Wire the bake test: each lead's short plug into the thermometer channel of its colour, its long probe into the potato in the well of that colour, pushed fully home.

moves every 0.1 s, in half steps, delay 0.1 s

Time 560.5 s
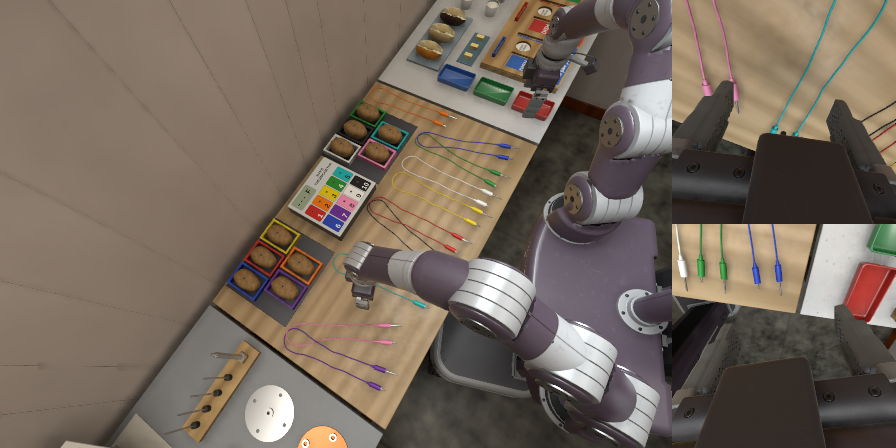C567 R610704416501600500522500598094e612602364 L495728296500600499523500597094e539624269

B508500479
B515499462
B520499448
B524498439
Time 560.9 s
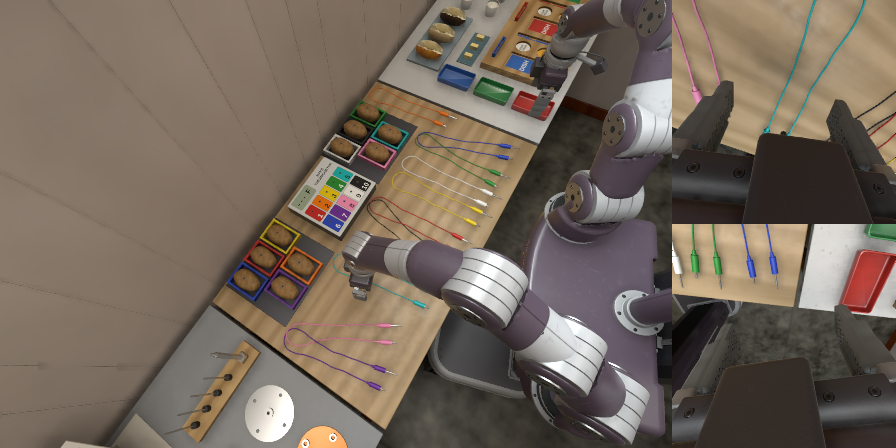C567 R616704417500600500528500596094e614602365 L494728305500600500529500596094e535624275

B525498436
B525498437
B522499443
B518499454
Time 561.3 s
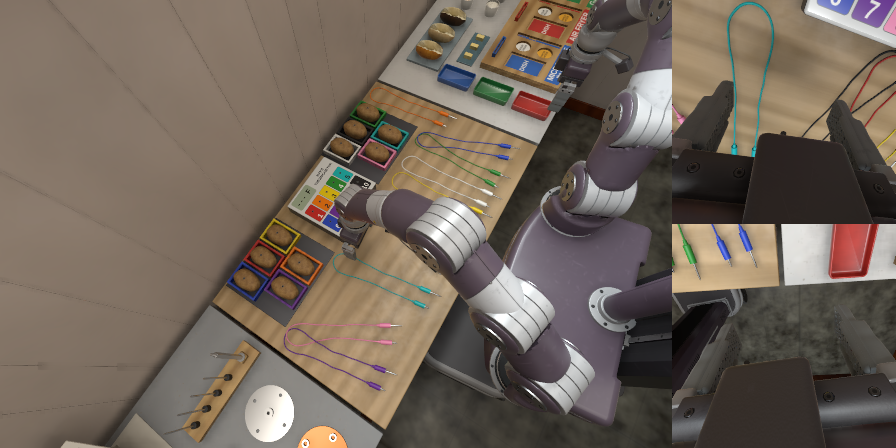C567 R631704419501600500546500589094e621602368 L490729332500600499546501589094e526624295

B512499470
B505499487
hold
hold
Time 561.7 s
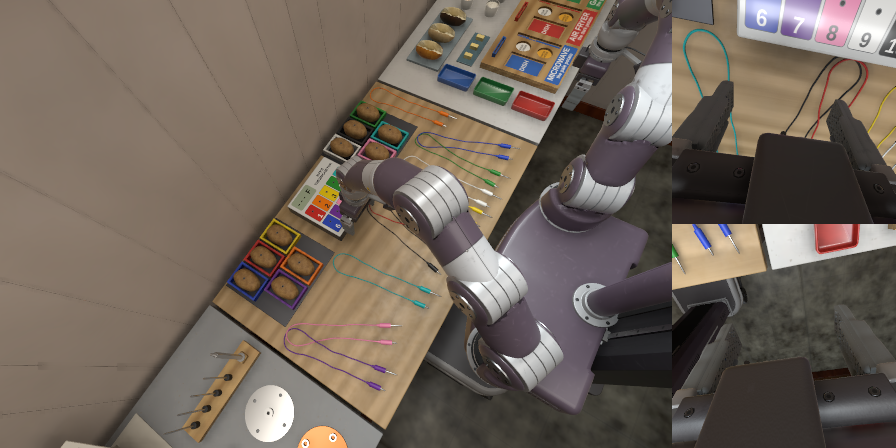C567 R640704419501600500554500584094e624602369 L491729346500600499555501584094e523624305

hold
hold
hold
hold
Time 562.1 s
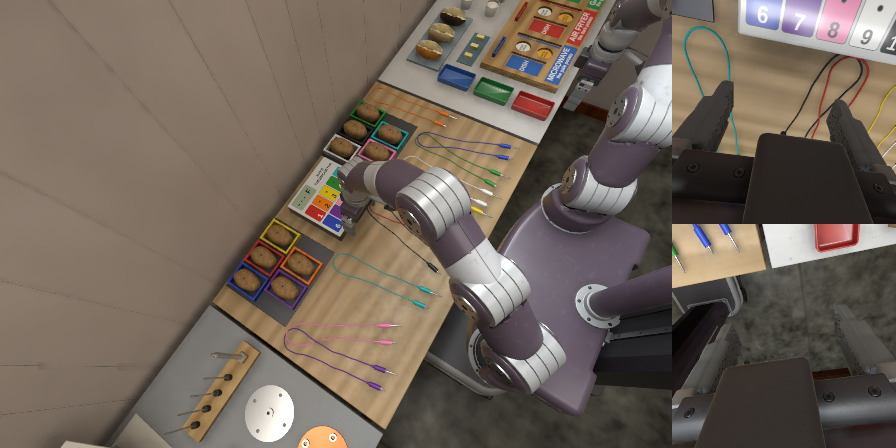C567 R640704419501600500554500584094e624602369 L491728346500600499555500584094e523624305

hold
hold
R475502473498510503460 L502488466496502499460
R450508448495518506460 L502478433491504495460
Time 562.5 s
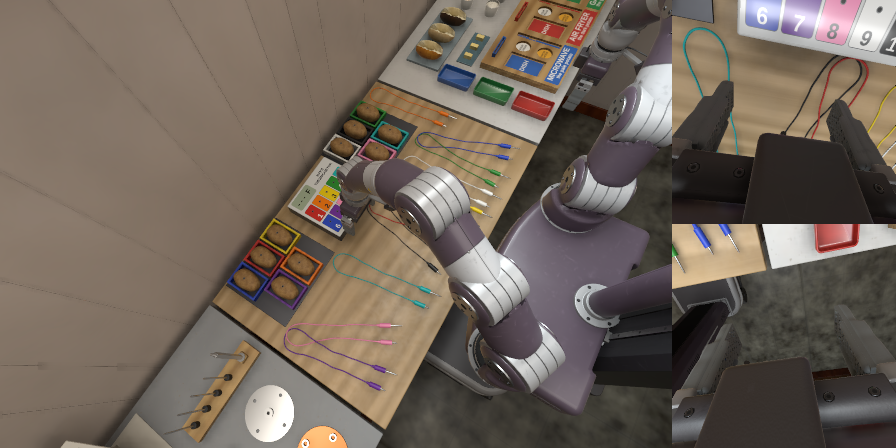C567 R640704419501600500554500584094e624602369 L491728346500600499555500584094e523624305

R433512430494522508460 L502482407486504492460
R424514422491524508500 L503490393485504490470
R421514422489524507500 L504496386485502490500
R421516422489522507460 L505500387485500490500
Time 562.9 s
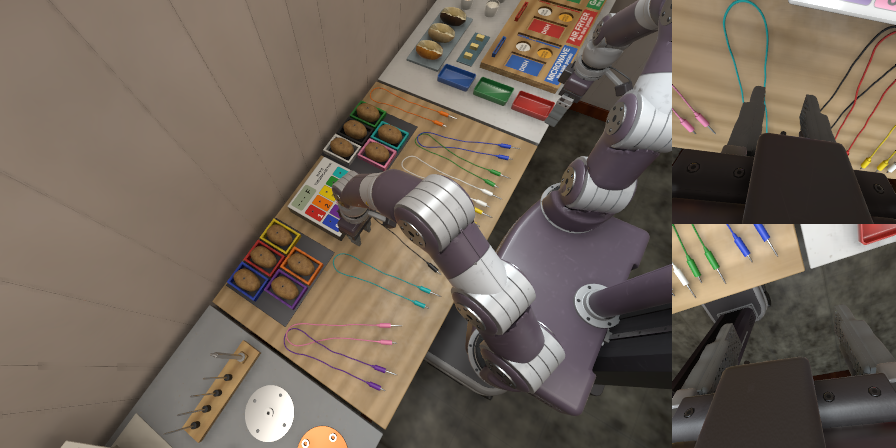C567 R626707406496600496567506574083e620599363 L492725328505599491557505582025e522618297

R422518421487518507472 L504502388484500488500
R422516421485514506500 L505504387486498486500
R422516421485508503500 L504508388487494487500
R422516421486504502500e471504485 L504510388488492486500
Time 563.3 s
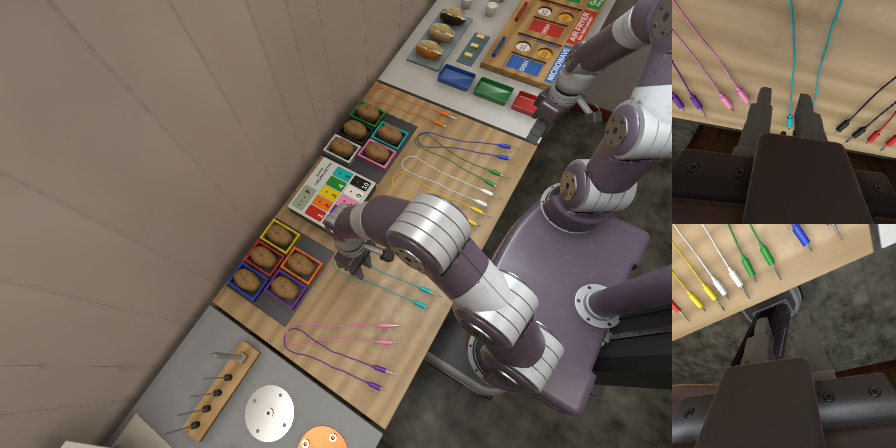C567 R609712389491599488576515563026e614598358 L493726304514597481557508581025e519615288

R421518422484498500500e468510485 L504510388490492484500e483504476
R421518422486494499500 L504512388490490484500e460506453
R423518424485488496500 L503514390492486484500e456512450
R424520425484484495500 L503518393494484482500e457520445
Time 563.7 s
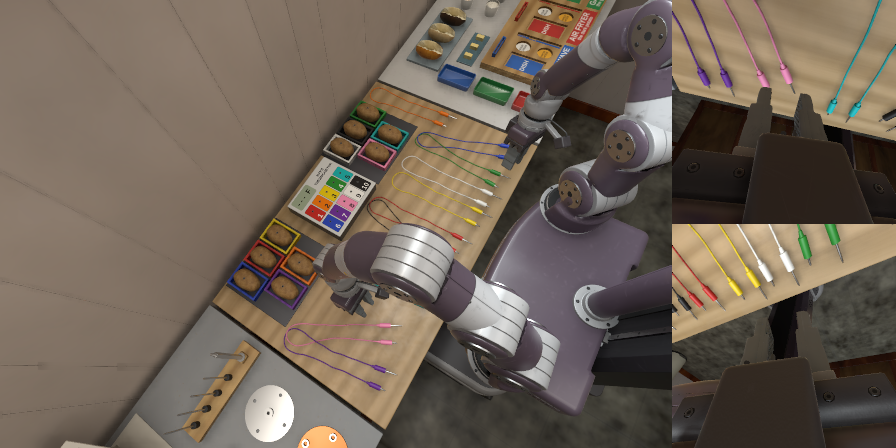C567 R592716373493597477576520562026e606599356 L493728280526593476553507585025e512616278

R424520425485482493500 L505524397495482481500
R426520426487480490500 L505528400496484482500
R427522425489480489500 L503536416500488484500
R426522426491484488500 L504540437500492487500
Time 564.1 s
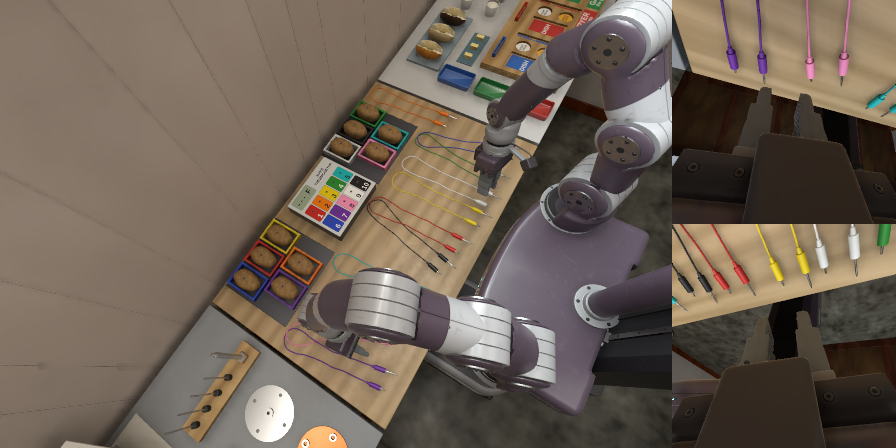C567 R575721357504594468569521570026e591603357 L494734258542588478542503591025e502622265

R427522427493488487500 L504526465499496492500
R429524429494492485500
R430526430495496483500
R429528431496500482500
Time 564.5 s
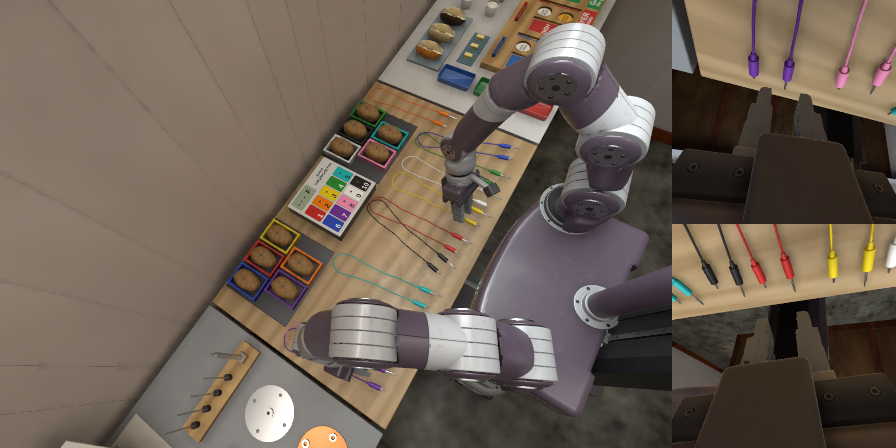C567 R558726341519591465564516576026e572610351 L494739249549585480538499592025e497628259

R429532431499504482500
R432536431502508481500
R442540441502512484500
R458540457501512486500 L503498500
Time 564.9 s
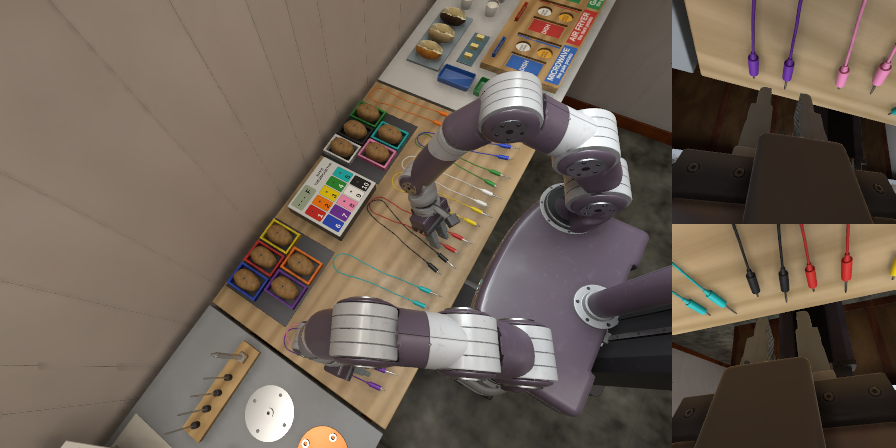C567 R543733326533588465567505574026e555622342 L494739250548585480539500592025e497628259

R477526477501508493500
hold
hold
hold
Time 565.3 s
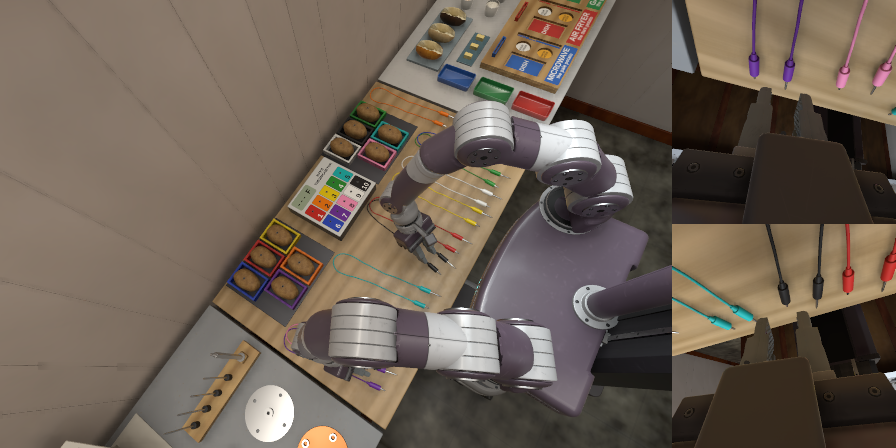C567 R537739320537585464571499570026e549629339 L494739249548585480539500592025e497628259

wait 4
R504498501
hold
hold
R516528490493500492500 L524524496496496492500
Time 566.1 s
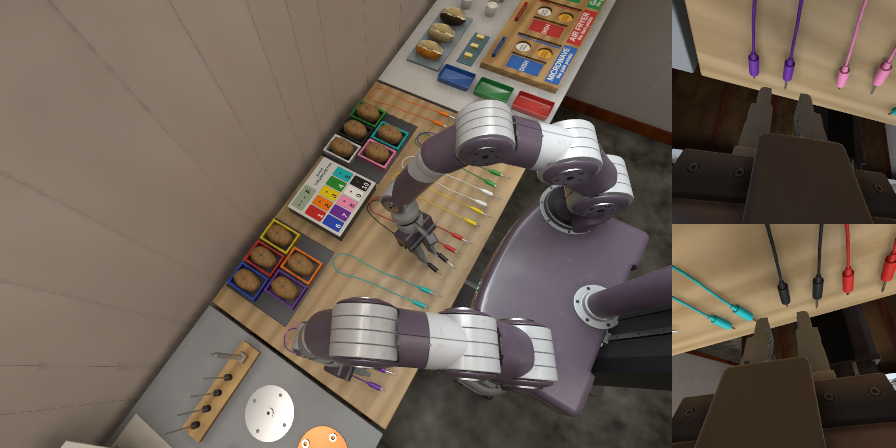C567 R537738320536586463571500570026e549629339 L494739249549585480539500592025e497628259

R529556479487500487500 L542552492494492485500
R526560480486502489500 L535560492492490484500
R517552485489504491500 L525552494494492485500
R512536494 L514534498
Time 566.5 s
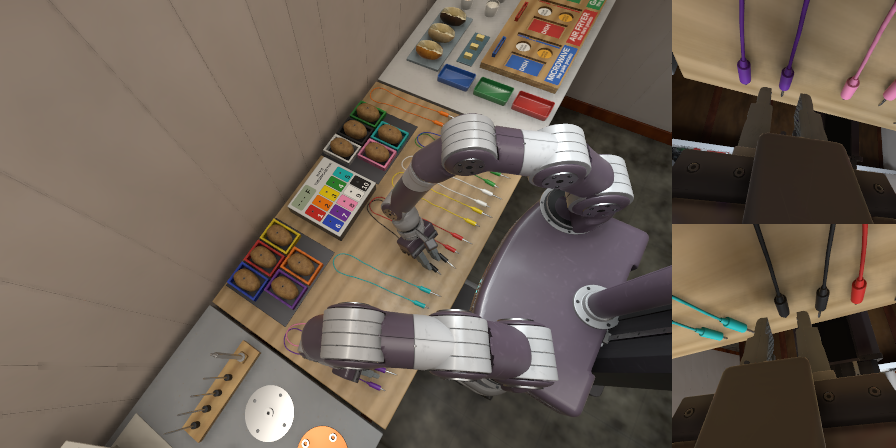C567 R541748317542580457571500570026e544639339 L500748248557579479534500594025e491637259

R507518501 L507516501
L504504501
R504506501500500500500
R503506500500500500474 L502500501500500500475
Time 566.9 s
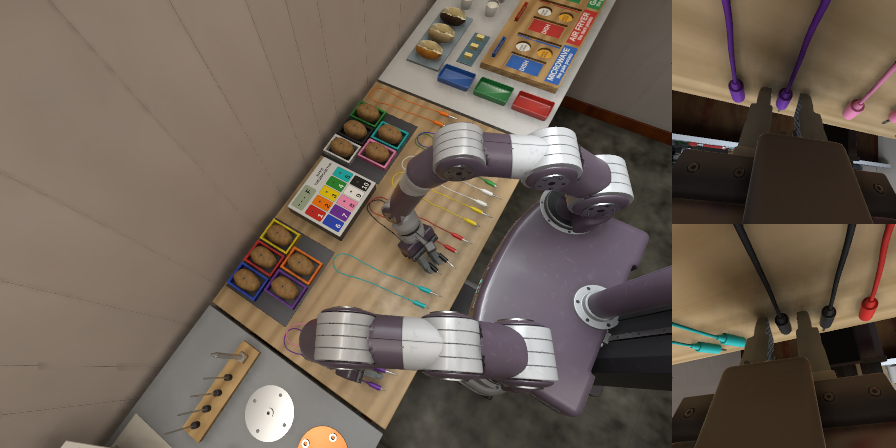C567 R542752316543578454572500569026e542644340 L502753248560577480532500595025e489643259

hold
hold
hold
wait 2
R500492503503494505500 L503480500499494504500
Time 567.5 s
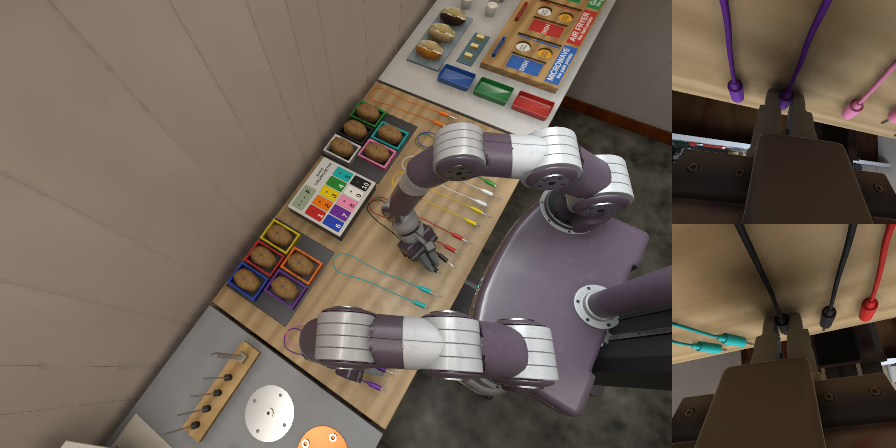C567 R541752316543578454572501569012e542644340 L502753248560577480532500595011e489643259

R495476506507486513500 L505458504501488508500
R489458514511482519500 L510434513501486511500
R485446522513478523500 L517420526501488508500
R481444531514478524500 L526426548502494507500
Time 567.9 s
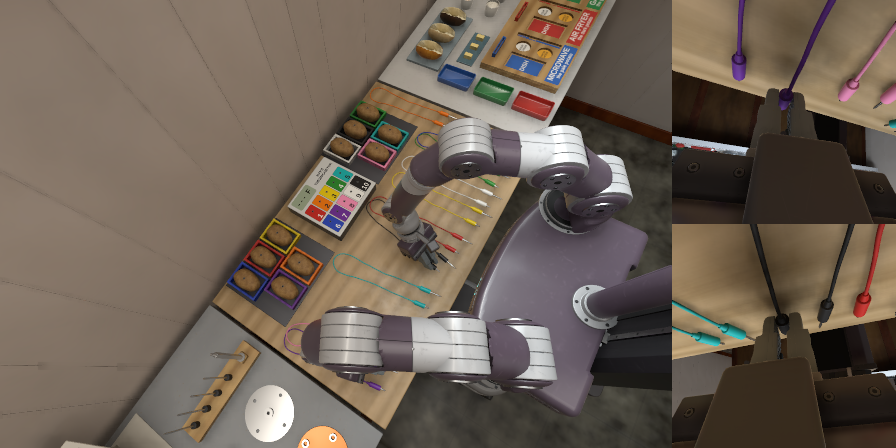C567 R540748318540583462566503575012e545637338 L502745249557581484526501597011e494633258

R476446537516478525500 L534442567502502504500
R473450545517480526500 L542470579501508496500
R470454548519482528500 L548500578500510490500
R466458552520482526500 L548538553500500487500
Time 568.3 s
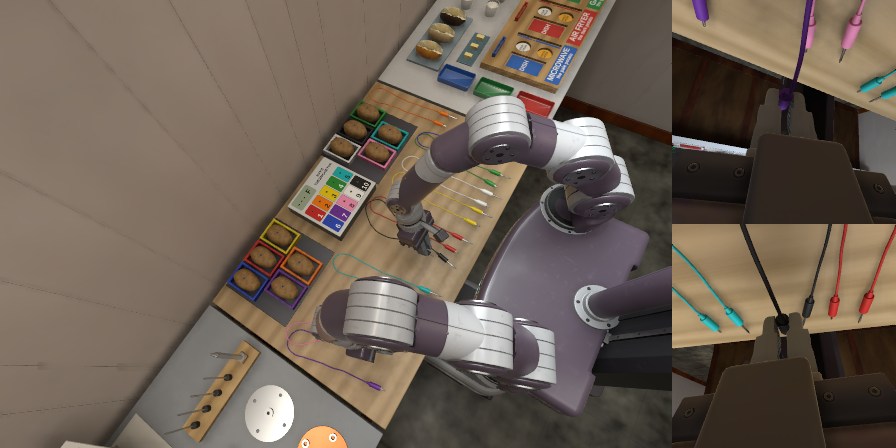C567 R535736326527594478552505585012e553623337 L509733262555582484526502597011e503622267

R465462557522484527500 L541564522500486487500
R462468561522488527500 L527568501501476493500
R457470568520492529500 L517560491501474498500
R449472577515498532500 L510548490500478500500
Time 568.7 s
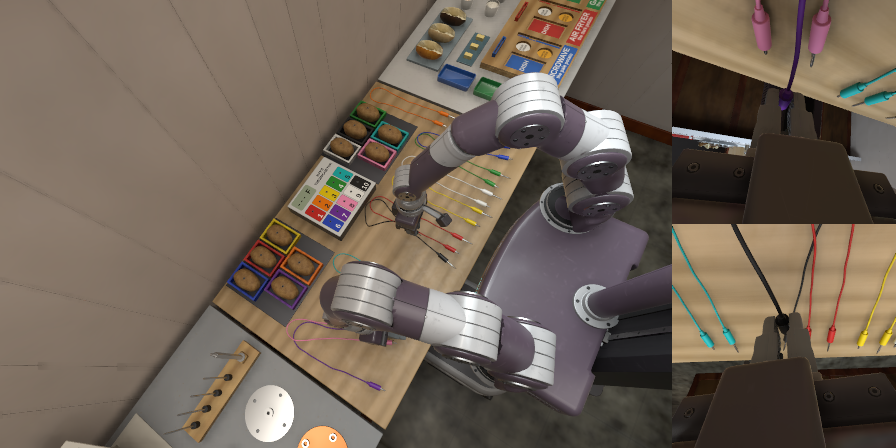C567 R526728338509599495541501591012e561615338 L517745269563577488519500598011e497633272

R446476585510502536500 L507534495499484502500
R442482589511500537500 L503516500
R438488589514498537500 L502504501500498500510
R432492584517498536500 L503500500500500500509
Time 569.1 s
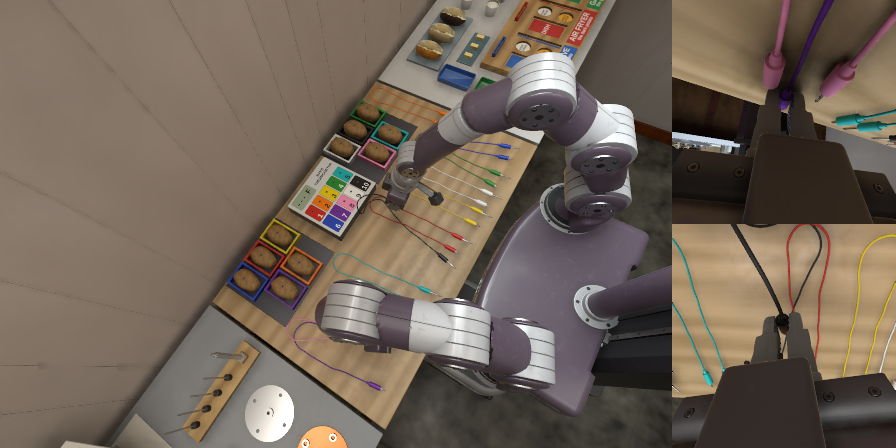C567 R516723353487599502539503592012e565612344 L518753268564577496506500600011e493640268

R429496577518496535500
R435502563516494531500
R445504551514494524500 L500494500
R468504531509496515500 L496474499500502503500
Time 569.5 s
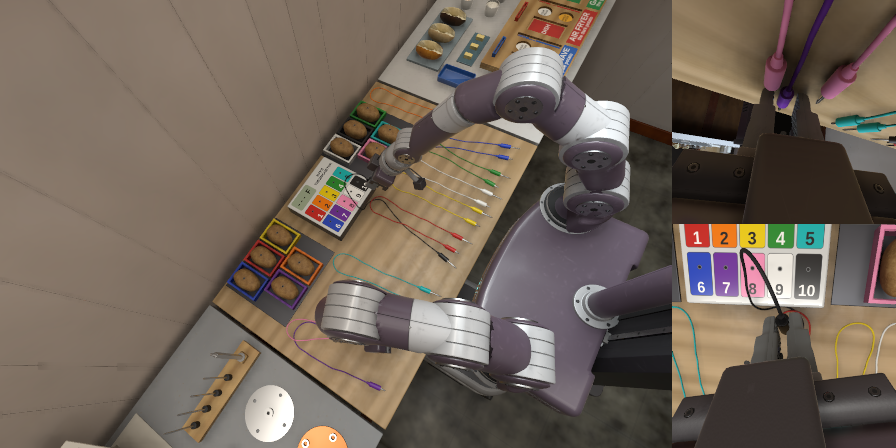C567 R499722372460590514535501594012e563616350 L518753268564577496506500600020e493640268

L487454497501504508505
R503498502 L462442490503504512500
L437440486502502514500
L426460485500500513500
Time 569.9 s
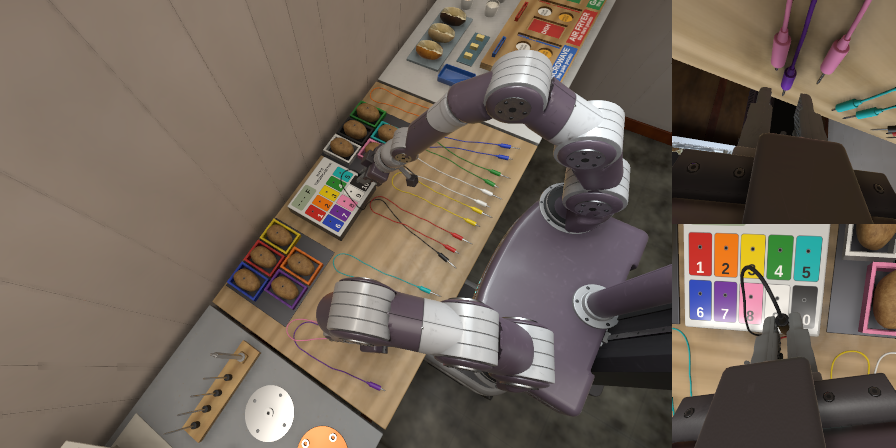C567 R494723376454587517533500594012e561618352 L513745267559581495508500600025e497631266

L427484486500500513500
L456496491499500507500
hold
L503498500
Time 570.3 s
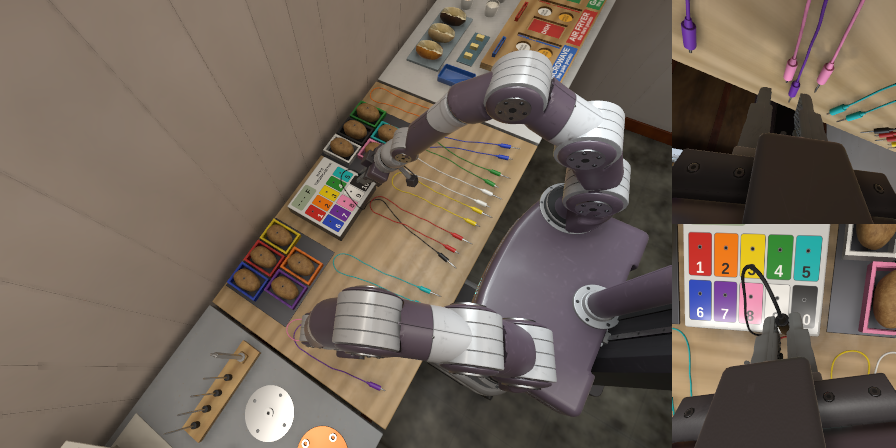C567 R494723376454587517533500594012e561618352 L499739264552585496508500600025e498627263

hold
hold
hold
R495502509504502508500
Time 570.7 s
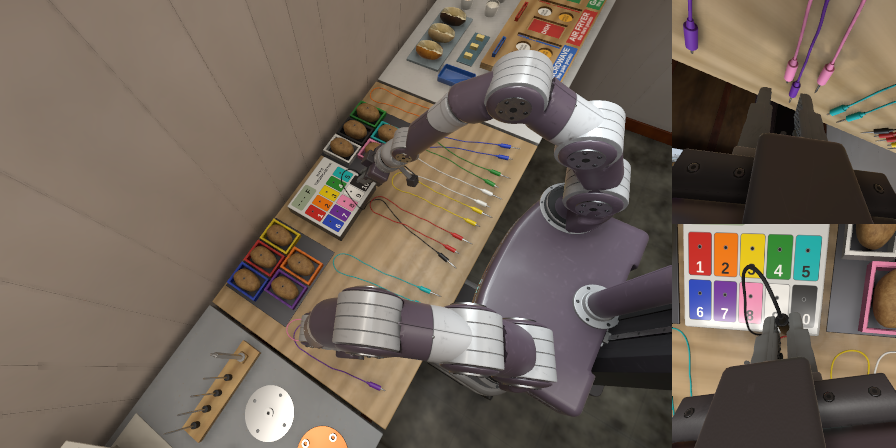C567 R495723376454587517533500594012e561618352 L499739264552585495508500600025e498627263

R492506517506502515500e536546493 Le499504502
R492510519508502516500e554570487 Le499502502
R494518521510502520500
R497526520510502523500
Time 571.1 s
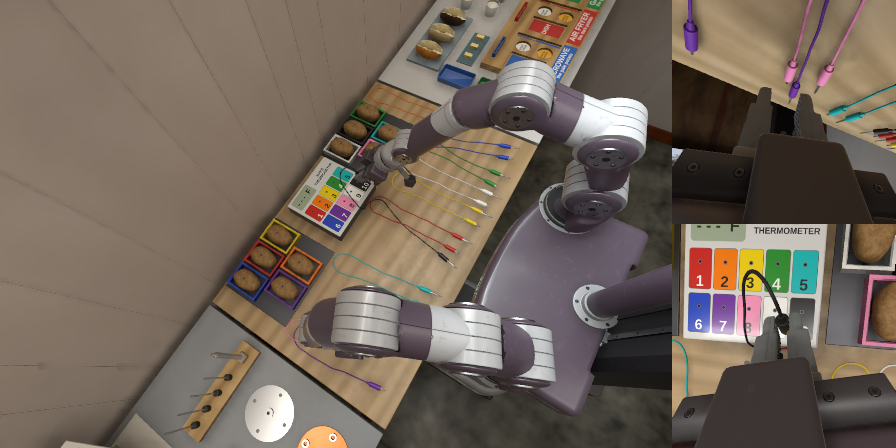C567 R492724379447582520534499594012e567626351 L499739264552585495508500600025e498627263

R494528521510502523500
R496532518511502521500
R499530514510502520500
R503524510509500517500
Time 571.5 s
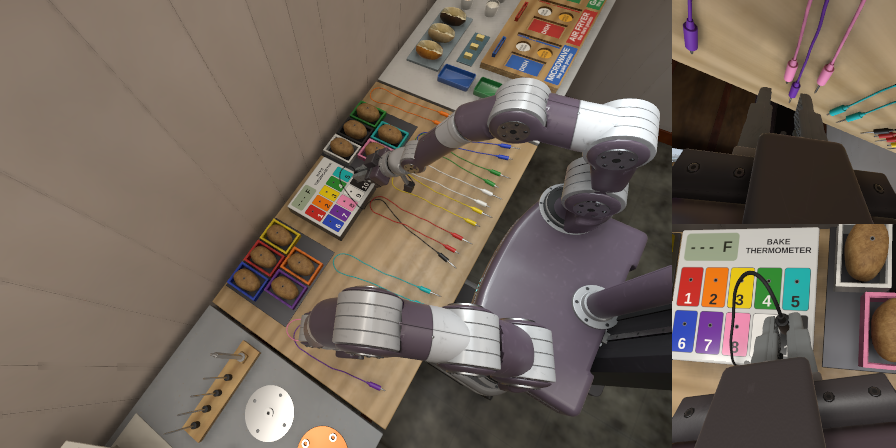C567 R490730383434571526535498594012e566634352 L499739264552585495508500600025e498627263

R505522504506500512500
R504518501
R503516500502500501500
R503518500
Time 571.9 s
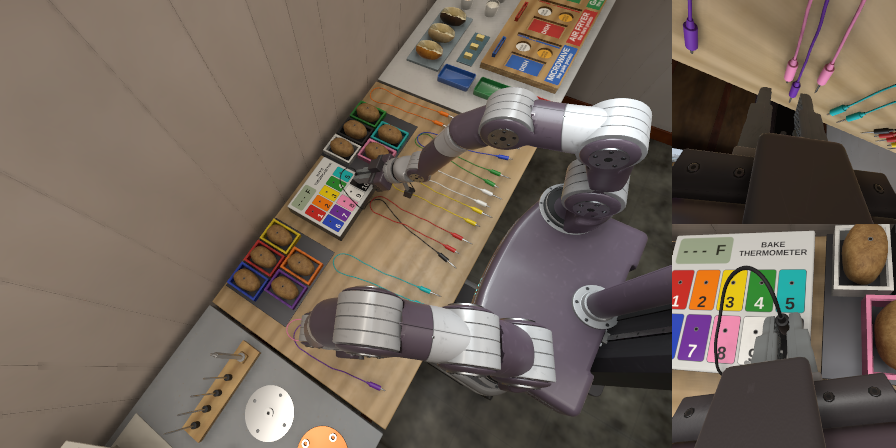C567 R490735384428563529536498593012e565640353 L499739264552585495508500600025e498627263

R506522499
R504526501
R506524499
R506530499
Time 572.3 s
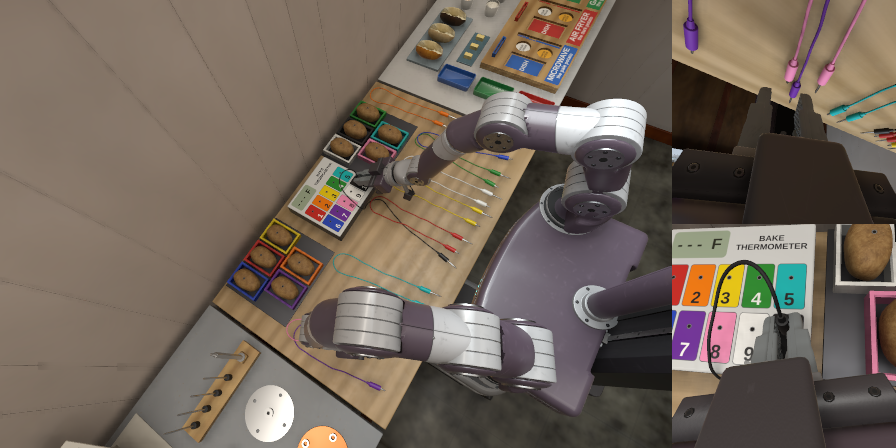C567 R490738384427562530536497593012e563643354 L499739264552585495508500600025e498627263

R506528499
hold
R506522499
R504508501
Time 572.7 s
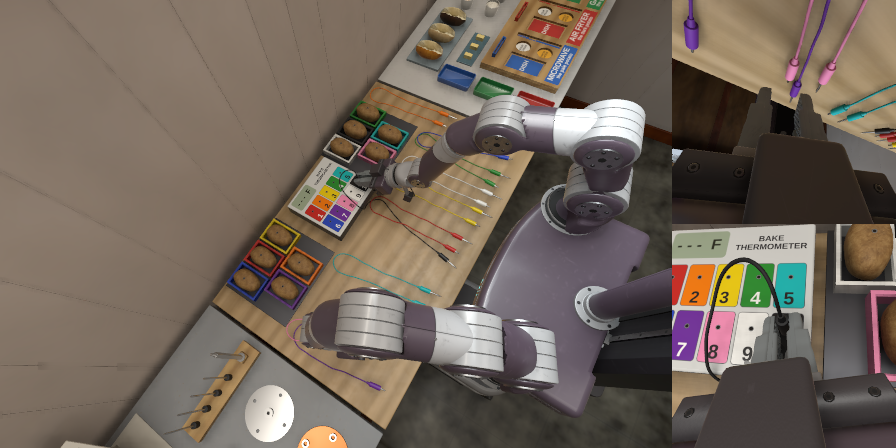C567 R490739384426560531536497593012e563645354 L500739263552585496508500600025e498627263

R503500500
R503498500
hold
hold
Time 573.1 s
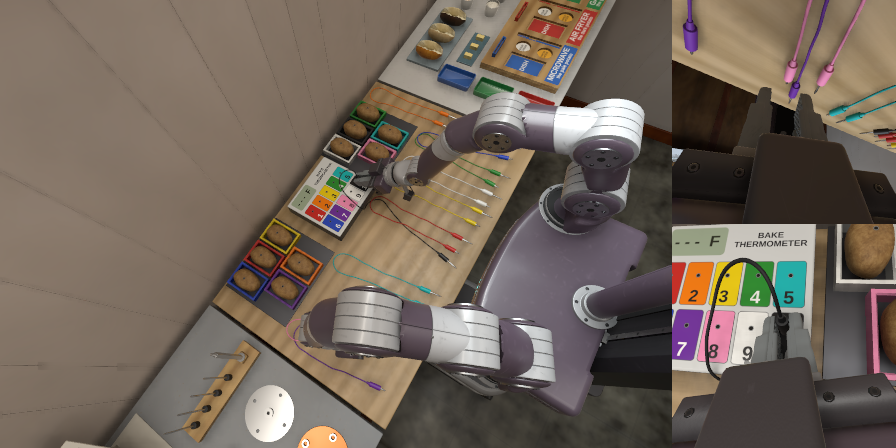C567 R490739384428563530536497593012e563643354 L499739264552585495508500600025e498627263

hold
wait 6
R506498499
hold
hold
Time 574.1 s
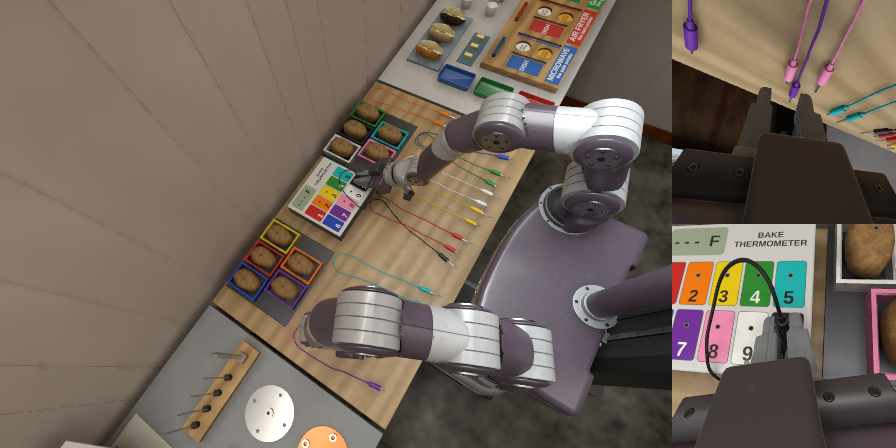C567 R490739384428563530536497593012e563643354 L499739264552585495508500600025e498627263

hold
R506498499500500500514
hold
hold
hold
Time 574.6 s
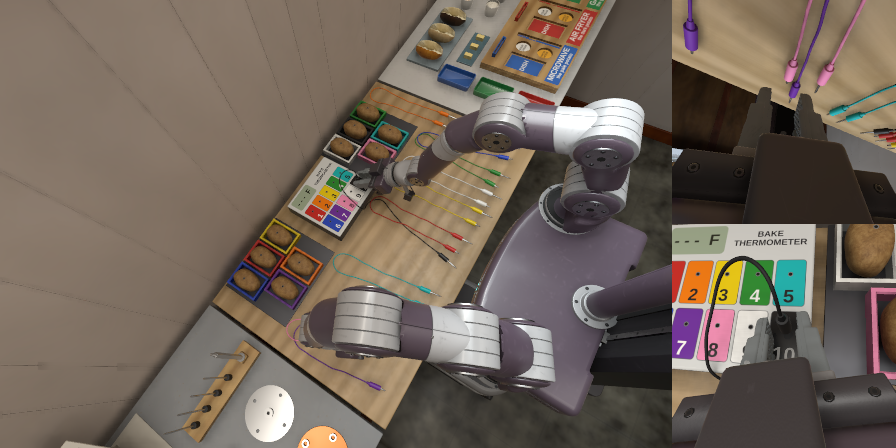C567 R490739384428563529536497593026e563643354 L499739264552585495508500600025e498627263

hold
R500498500
R504490498497502498500
R515476494492504491500
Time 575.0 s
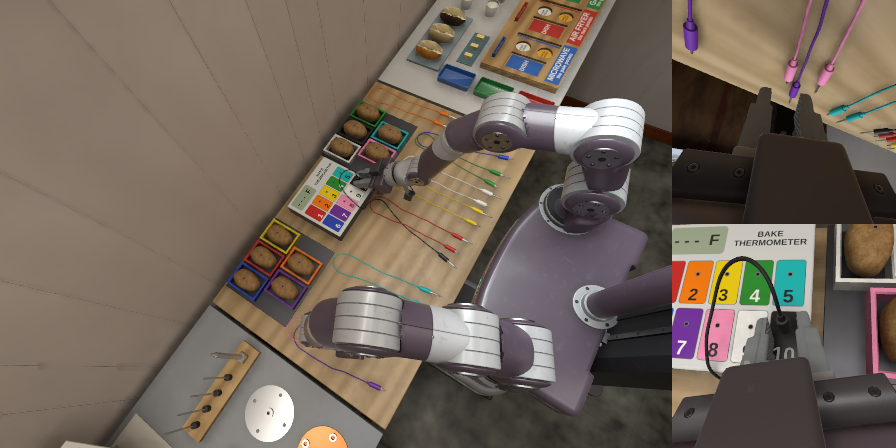C567 R490739384428563530536497593026e563643354 L499739264552585495508500600025e498627263

R526464487487504484500
R535452479483506479500
R542450469481506475500
R548454462478506473500
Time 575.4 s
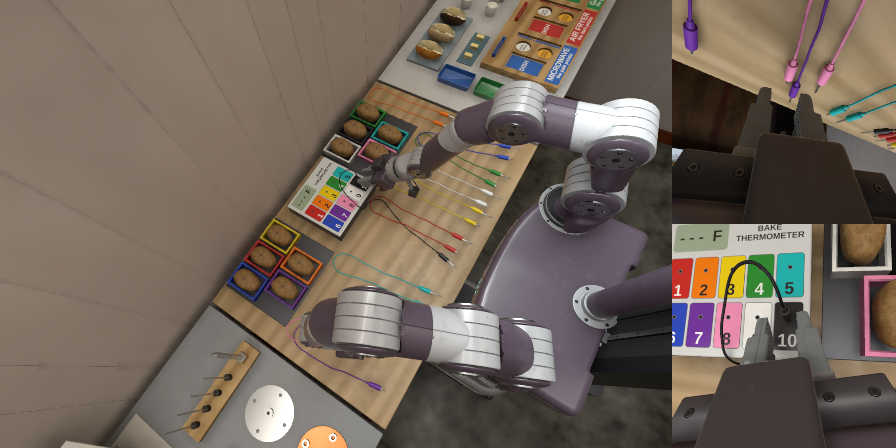C567 R495732381436572526539501592026e568633352 L499739264552585495508500600025e498627263

R547464460480506474500e510438487 Le501500498
R537478466486504479500
R529488472491504483500
R527490473490504484500
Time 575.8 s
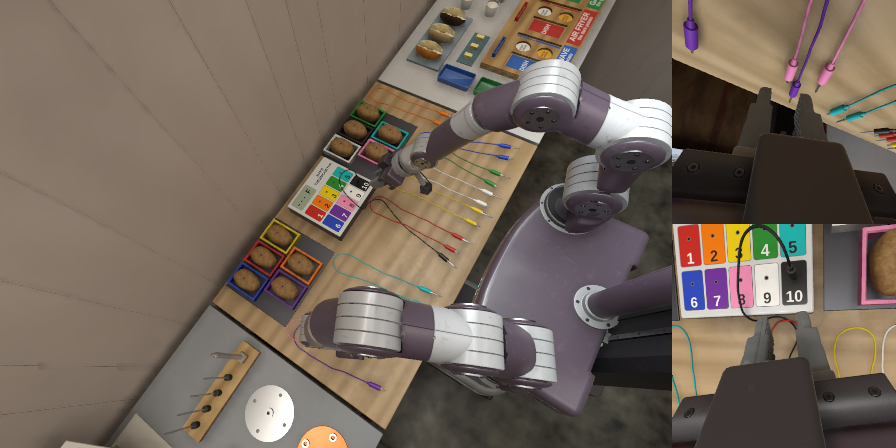C567 R504724373451585518543506590026e572621349 L499739264552585495508500600025e498627263

R526488470491502485500
R530492468492502484500
R532494469491502483500
R532496469491502483500
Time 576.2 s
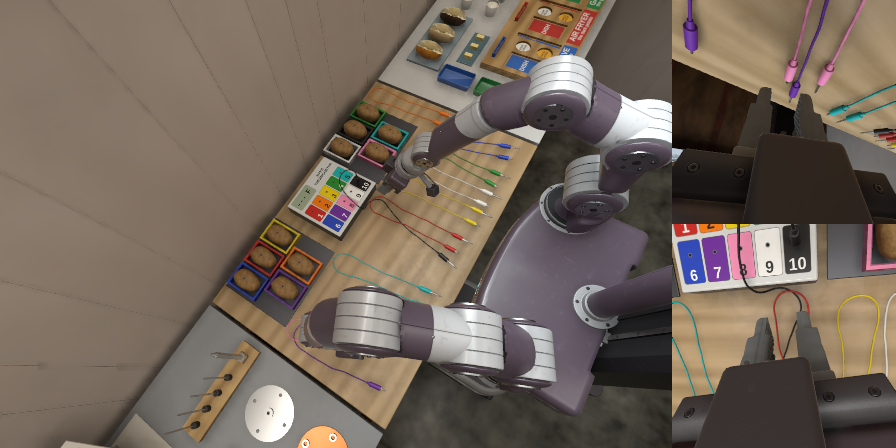C567 R510723367462591513546507588026e574617346 L499739264552585495508500600025e498627263

R537496463490502480500
R546498452488502473500
R555502444486502469500
R554506441486502469500
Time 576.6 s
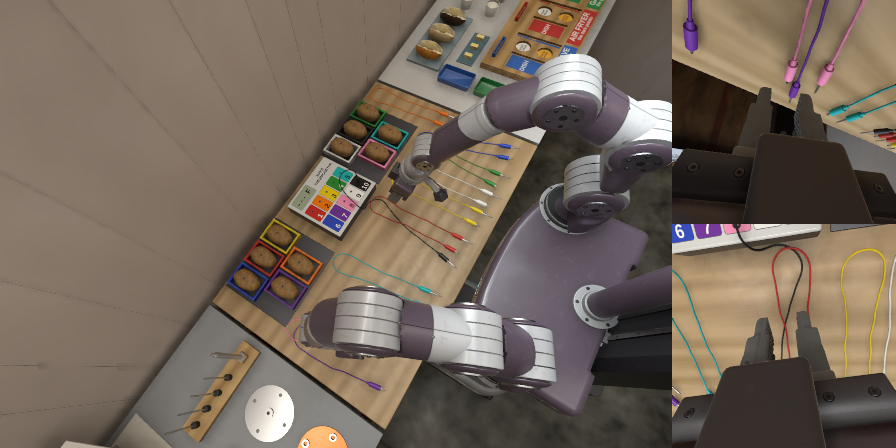C567 R518722359477597507549505587026e575614343 L499739264552585495508500600025e498627263

R552510444484504469500
R548512449479508471500
R544514451477512474500
R544516451477512474500
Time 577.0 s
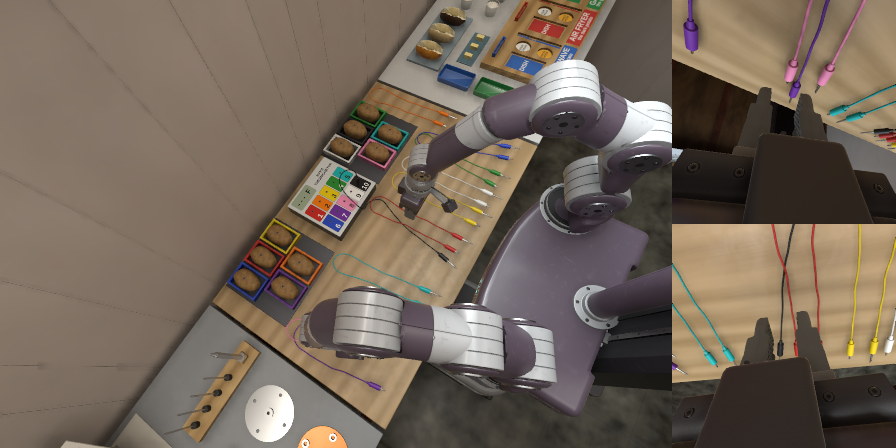C567 R529724347500600495553504585026e573615341 L499739264552585495508500600025e498627263

R543520452478512473500
R542524454479512471500
R540528455481514472500
R537534460483516474500
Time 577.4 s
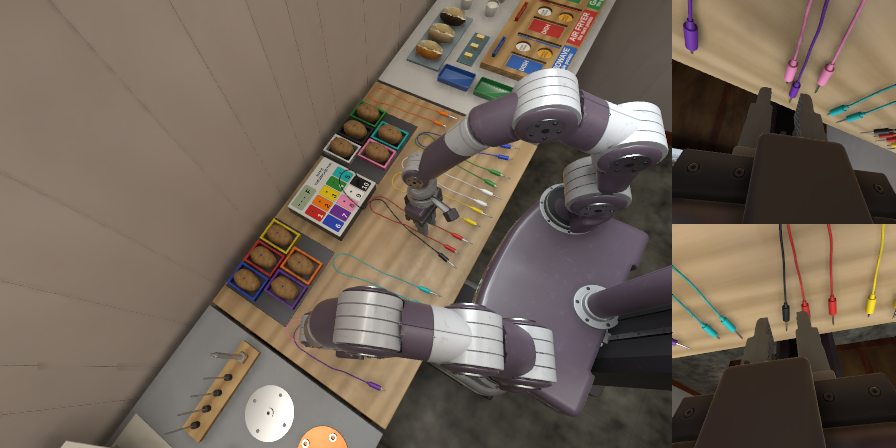C567 R538729336519596479562505578026e568619341 L499739264552585495508500600025e498627263

R532536466484516475500
R523536477486514479500
R513528487490512484500
R507514495
